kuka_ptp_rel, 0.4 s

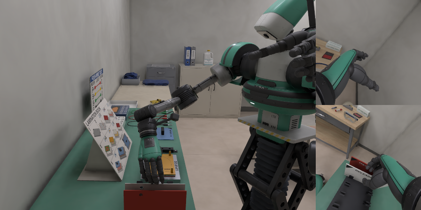R joints 54 19 -55 68 79 -64 -28, 530 6 157, -17 12 -98, 45 89 3, 31, tips 15 24 124, 21 70 125, 4 69 125, -12 70 122, -27 72 109. L joints 40 24 11 128 1 -92 87, 506 376 585, 93 -21 -29, -25 -97 -8, 96, tips 15 12 123, 21 -106 124, 4 -106 125, -13 -107 122, -28 -104 102. Torso joints 424. Base. Camera 912 710 623, -45 -85 -26, -89 46 2

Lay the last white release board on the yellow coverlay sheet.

R: PTP_REL {A1 -1.34, A2 -0.28, A3 -1.61, A4 -2.69, A5 1.12, A6 2.91, A7 -3.04}
R: GRIP(26.3)
R: SET_thumb({thumb_x 0.1, thumb_y 2.4, thumb_z -0.5})
R: SET_index({index_x 0.0, index_y -0.6, index_z 0.0})
R: SET_middle({middle_x 0.1, middle_y -0.2, middle_z 0.0})
L: PTP_REL {A1 -0.01, A2 -0.01, A3 -0.05, A4 0.10, A5 -0.04, A6 -0.06, A7 0.03}
